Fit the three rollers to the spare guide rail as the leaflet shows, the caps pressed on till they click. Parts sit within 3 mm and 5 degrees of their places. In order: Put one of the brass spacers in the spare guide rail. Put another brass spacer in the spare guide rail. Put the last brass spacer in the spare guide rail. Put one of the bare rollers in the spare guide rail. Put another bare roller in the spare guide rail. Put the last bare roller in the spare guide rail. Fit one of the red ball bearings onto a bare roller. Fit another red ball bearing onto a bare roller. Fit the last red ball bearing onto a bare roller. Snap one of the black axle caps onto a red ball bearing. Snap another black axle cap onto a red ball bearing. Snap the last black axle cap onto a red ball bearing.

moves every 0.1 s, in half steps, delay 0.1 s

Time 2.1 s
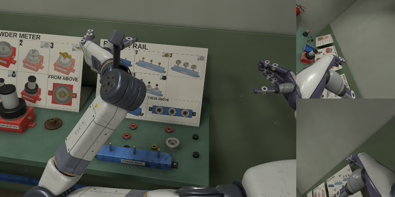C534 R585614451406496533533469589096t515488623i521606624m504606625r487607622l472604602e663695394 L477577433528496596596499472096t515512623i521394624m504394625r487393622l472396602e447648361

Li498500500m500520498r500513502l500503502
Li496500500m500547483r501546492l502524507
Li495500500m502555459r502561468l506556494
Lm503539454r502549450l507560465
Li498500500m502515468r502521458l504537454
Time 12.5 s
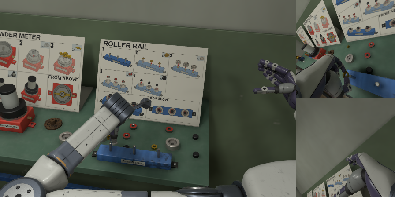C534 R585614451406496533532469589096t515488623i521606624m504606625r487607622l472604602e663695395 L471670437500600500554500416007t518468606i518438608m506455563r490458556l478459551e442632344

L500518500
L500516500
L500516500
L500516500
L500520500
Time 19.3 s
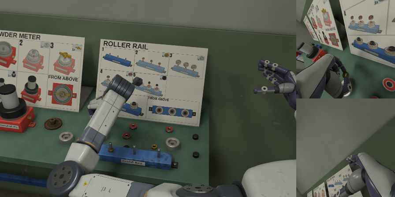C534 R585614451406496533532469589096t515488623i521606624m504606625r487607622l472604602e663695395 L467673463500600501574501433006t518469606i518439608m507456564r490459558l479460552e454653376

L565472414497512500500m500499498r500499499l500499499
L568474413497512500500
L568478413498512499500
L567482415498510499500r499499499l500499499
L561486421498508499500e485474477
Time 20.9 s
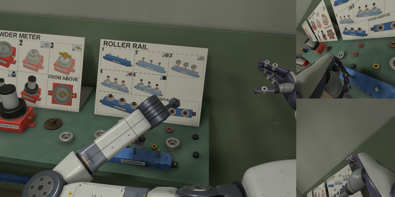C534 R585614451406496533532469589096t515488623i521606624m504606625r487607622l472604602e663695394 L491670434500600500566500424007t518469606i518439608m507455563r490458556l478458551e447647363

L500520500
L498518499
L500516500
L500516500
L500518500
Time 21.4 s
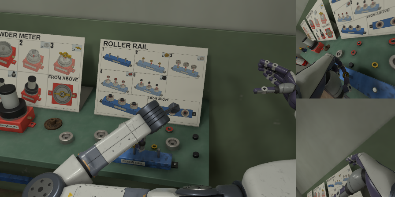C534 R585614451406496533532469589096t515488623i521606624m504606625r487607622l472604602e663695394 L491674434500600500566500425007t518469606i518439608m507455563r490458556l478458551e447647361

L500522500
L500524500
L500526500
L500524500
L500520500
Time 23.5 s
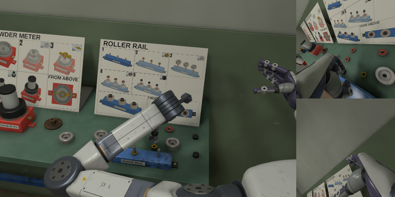C534 R585614451406496533533469589096t515488623i521606624m504606625r487607622l472604602e662695395 L504673446500600500569500428018t517476606i517430608m507456573r490460564l479461557e456650383

L517552514e512518510
L505538507l500500501
L502522501
hold
hold
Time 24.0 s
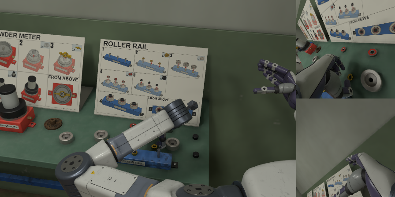C534 R585614451406496533533469589096t515488623i521606624m504606625r487607622l472604602e662695395 L507683450500600500570500429018t517476606i517430608m507456574r490460566l479461559e458653384

hold
L498514499
L500528497
L501530498
L500524500
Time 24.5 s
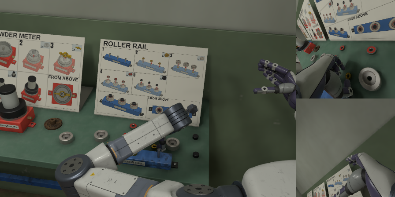C534 R585614451406496533532469589096t515488623i521606624m504606625r487607622l472604602e663695395 L507688449500600500570500428018t517476606i517430608m507456574r490460566l479461559e458655383

L500518500
L500510500
L500504500
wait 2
Lt501495500i501505500
hold
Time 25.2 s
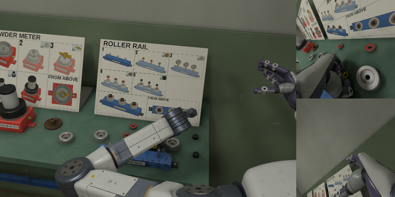C534 R585614451406496533532469589096t515488623i521606624m504606625r487607622l472604602e663695395 L507690449500600500570500429016t517475606i517431607m507456574r490460566l479461559e458655382

hold
Li500504501
Li500504501
Lt500498500i500504500
Li500500501
Lt500499499i500501499
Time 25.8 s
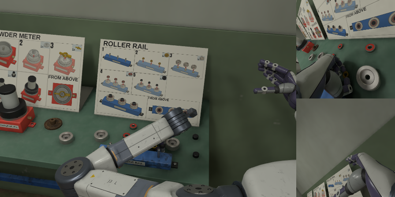C534 R585614451406496533532469589096t515488623i521606624m504606625r487607622l472604602e663695395 L507690449500600500570500429008t518470606i518438607m507456574r490460566l479461559e458655382

Lt500497498i501504498m500500498r500500498l500499498
Lt500495497i501506497m500500497r500500497l501500497
L500496500t500496498i501505498m500500497l501499497
L500486500t500497499i500504499m500500497r500500497l501499497
L500470500t500499500i500503500m500500497r500500497
L500456500500502500500m500500497l500500498
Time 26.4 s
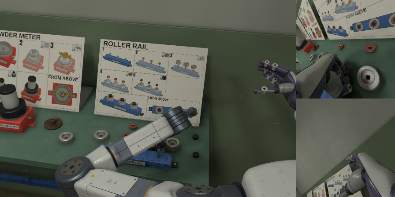C534 R585614451406496533532469589096t515488623i521606624m504606625r487607622l472604602e663695395 L507687449500600500570500429007t518469606i518438608m507456569r490460561l479460555e458655383

L502440491500508500500m500500497r500499498l500499499
L505426475500514500500e483454496
L506422455500520500500e474442484
L509428440500524500500e469436471
L510448432500524500500i501504498e468446463
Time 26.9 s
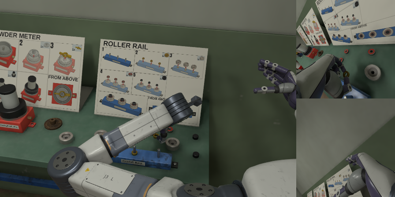C534 R585614451406496533532469589096t515488623i521606624m504606625r487607622l472604602e663695394 L509668439500600501557501418007t518469606i518438608m507456566r490459560l479459554e453643380

L510470432500520500500t500498499i501505498m500500499r500499499l500500499e477464462
L508494447498512499500t500497499m500499498r500499498
L505512473498506499500i501506497r500499497l500500498
L502520491i501505498m500499498l500499498
Lt500499499i500503498m500500499l500500499
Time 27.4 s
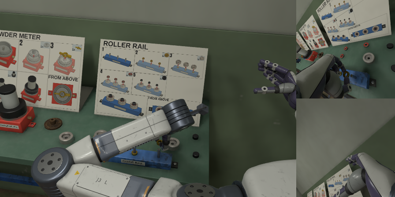C534 R585614451406496533532469589096t515488623i521606624m504606625r487607622l472604602e663695394 L510668430500600500551500414007t518469606i518439608m507455564r490458557l478459552e449639374

Li500503499m500501501r500500501l500500501
Lm500501502
L498500499500502500500r500501502l501501502
hold
L500500500
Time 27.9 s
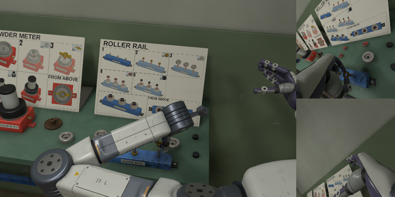C534 R585614451406496533532469589096t515488623i521606624m504606625r487607622l472604602e663695394 L510668430500600500550500413007t518469606i518438608m507456566r490458559l479460553e449639373

L502502501
L502510504
L500520506
L500522506
L500520503
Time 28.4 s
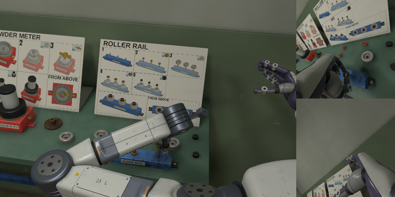C534 R585614451406496533532469589096t515488623i521606624m504606625r487607622l472604602e663695394 L510671431500600500550500413007t518469606i518438608m507456566r490459559l479460553e449640373

L499516502
L500516500
L500518500
L500522500
L500526500
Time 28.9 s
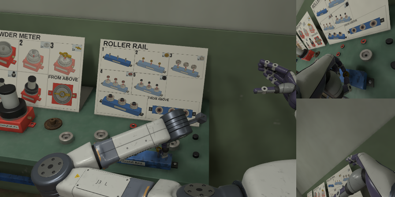C534 R585614451406496533532469589096t515488623i521606624m504606625r487607622l472604602e663695394 L510677431500600500550500413007t518469606i518438608m507456566r490459559l479460553e449642372

L500526500
L500524500
L500518500
L500512500
L500508500
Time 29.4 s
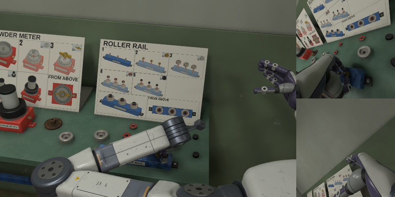C534 R585614451406496533532469589096t515488623i521606624m504606625r487607622l472604602e663695394 L510682431500600500550500413007t518469606i518438608m507456566r490459559l479460553e449644370

hold
hold
L500500500
hold
hold
Lt500499500i500502499m500500501
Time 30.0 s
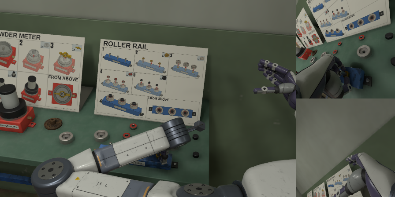C534 R585614451406496533532469589096t515488623i521606624m504606625r487607622l472604602e663695394 L510682431500600500550500413007t518469606i518438608m507456566r490459559l479460553e449644370

L500498500t500501500i500501500m500500499
Lt500502500i500498500m500500499
L500492500t500504501i500496500m500500499
L501466498t499510501i499489499m500500503r500500502l500500502
L496440502t497516505i497479507m500501506r500502503l500500503
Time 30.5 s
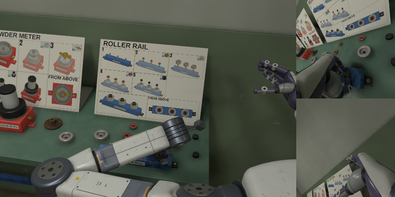C534 R585614451406496533532469589096t515488623i521606624m504606625r487607622l472604602e663695394 L510679431500600500550500413015t518474607i518433608m507456566r490459560l479460554e449643371

L470434511500502500500t497516509i498484508m500500506r500502503l500500503
L439444519500504500500t497511507i499490506m500500505r500501503l500500503
L414462527500506500500t499505504i500497503m500500503
L403478531500508500500t500502501m500500502r500500502
L396490533500510500500r500500502l500500501
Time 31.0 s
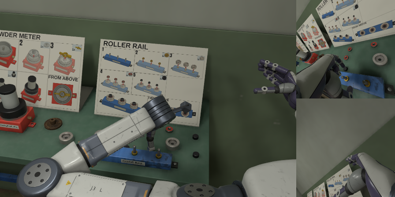C534 R585614451406496533532469589096t515488623i521606624m504606625r487607622l472604602e663695394 L494667436500600500546500411040t514491616i515415617m507457573r490460564l478460558e444635359

L396496533500510500500m500500501
L399500533502510501500l500501501
L398502534502510501500
L396506533502510501500
L396508533500512500500
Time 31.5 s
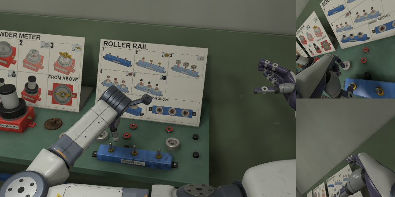C534 R585614451406496533532469589096t515488623i521606624m504606625r487607622l472604602e663695394 L464667446500600500536500407040t515491616i515415617m507457574r490460565l478461559e442630347

L396510533500512500500
L398512534502510501500
L399516533502508501500
L402520532502508501500
L409528530502508501500
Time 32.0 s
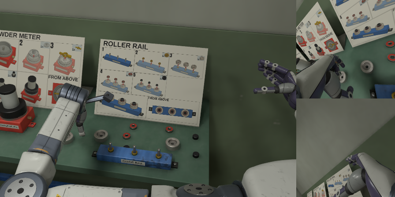C534 R585614451406496533533469589096t515488623i521606624m504606625r487607622l472604602e663695394 L440670454500600499528499404040t515491616i515415617m507457574r490460565l478461559e442631348

L424534525502506501500
L453534515502504501500
L478530508e499500507
L493518502
L500506500500500500500
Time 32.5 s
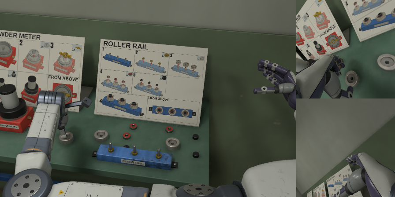C534 R585614451406496533533469589096t515488623i521606624m504606625r487607622l472604602e662695395 L428678457500600500525500403040t515491616i515415617m507457574r490460565l478461559e443633352

L501502498
hold
hold
L501516498
L501530498
L501530498
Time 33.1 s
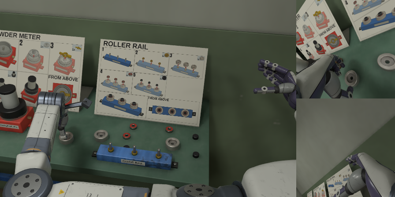C534 R585614451406496533532469589096t515488623i521606624m504606625r487607622l472604602e662695395 L428681457500600500525500403040t515491616i515415617m507457574r490460565l478461559e443634352

L500522500
L500520500
L500520500
L500516500
L500512500
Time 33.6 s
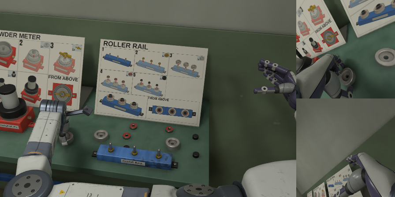C534 R585614451406496533532469589096t515488623i521606624m504606625r487607622l472604602e663695395 L428686457500600500525500403040t515491616i515415617m507457574r490460565l478461559e443635352

hold
hold
hold
Lt501492492i501510490
Lt501493498i500503500
Lt500493499i500506499m500500498r500499498l501500498
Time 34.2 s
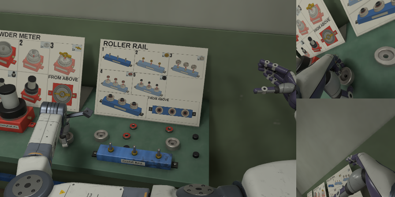C534 R585614451406496533532469589096t515488623i521606624m504606625r487607622l472604602e663695395 L428687457500600500525500403031t516485612i516422612m507457574r490460565l478461559e443635352

Lt500491499i501507499m500500497r500500497
L500494500t500491498i501510496m500500497l501499497
L500484500m500500497r500500497
L508464496500502500500m500500497r500500497l500500498
L525448489500504500500t501492498m500500497r500500497l500500498
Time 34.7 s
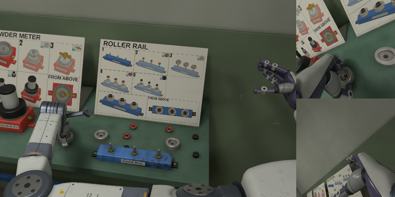C534 R585614452406496533532469589096t515488623i521606624m504606625r487607622l472604602e662695395 L429685457500600500525500403028t515483612i515423613m507456570r491460562l479460556e443634351

L545440481502506501500m500500497r500500497l500500498
L567440470502508501500m500500497l500499498
L582446462500510500500
L589452460498512499500i501507497m500500497r499499498l500499498
L590460458498512499500
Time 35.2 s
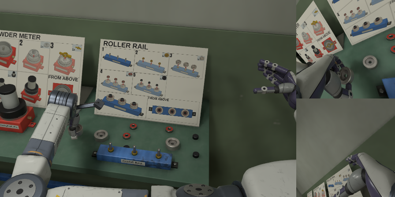C534 R585614451406496533532469589096t515488623i521606624m504606625r487607622l472604602e663695395 L444671450499600501518501402028t515483612i515423613m507456566r491460558l479459553e442629343

L593468458498512499500
L590474458500510497500t500492498m500499499r500499499l500499499
L585480462500510497500
L567492470
L541504482498504499500m500499499r500498499
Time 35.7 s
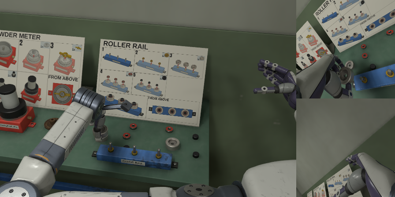C534 R585614451406496533532469589096t515488623i521606624m504606625r487607622l472604602e663695395 L468664439500600500509500400029t515483611i515423612m507455563r490459556l478458551e442625337

L519510493
L505506497
hold
hold
L502498501
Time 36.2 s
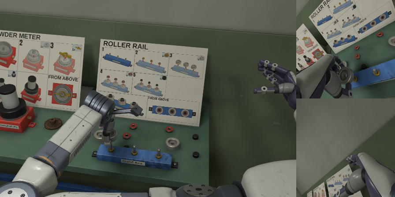C534 R585614451406496533532469589096t515488623i521606624m504606625r487607622l472604602e663695395 L471666438500600500508500400029t515483611i515423612m507455562r490457556l478458551e442625336

L502500501
L501510498
L504518495
L504520495
L501518498
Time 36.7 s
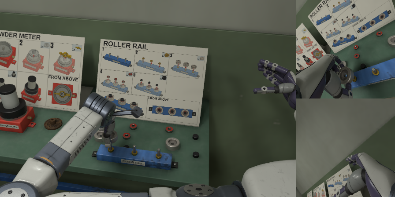C534 R585614451406496533532469589096t515488623i521606624m504606625r487607622l472604602e663695395 L471669437500600500508500400029t515483611i515423612m507455562r490457556l478458551e442625336

L500514500502500501500
L500512500
L500516500
L500520500
L500522500
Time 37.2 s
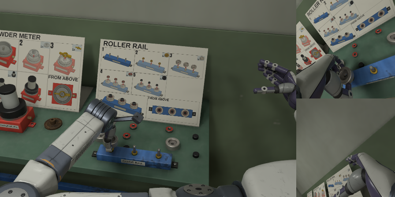C534 R585614451406496533532469589096t515488623i521606624m504606625r487607622l472604602e663695395 L471673437500600500508500400029t515483611i515423612m507455562r490457556l478458551e442625336

L500520500
L500516500
L500512500
hold
hold
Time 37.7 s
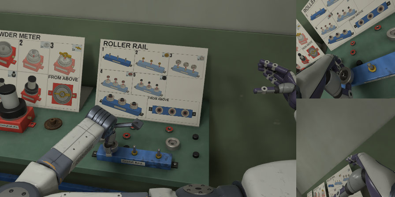C534 R585614451406496533532469589096t515488623i521606624m504606625r487607622l472604602e663695395 L471678437500600500508500400029t515483611i515423612m507455562r490457556l478458551e442625336

hold
Lt501496499i501504499
Lt500501500i500501500
L501496498t500502504i500498504
L501490498i500497505
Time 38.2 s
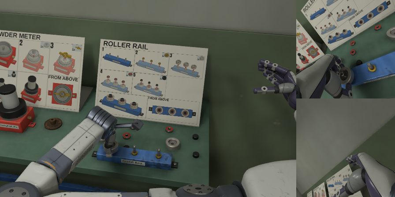C534 R585614451406496533532469589096t515488623i521606624m504606625r487607622l472604602e663695395 L471678437500600500508500400032t515485612i515422614m507455562r490457556l478458551e442625336

L501468498t499501503i500498504
L498448506500502500500t500501502m500500501r500501501l500500501
L484448531500508500500t500504501i500498500m500501505r500502504l501502503
L470466561498516499500t500504501i500497500m500501506l501503504
L459496580498524499500t500504500i500497500m500500506r500501507l500501504
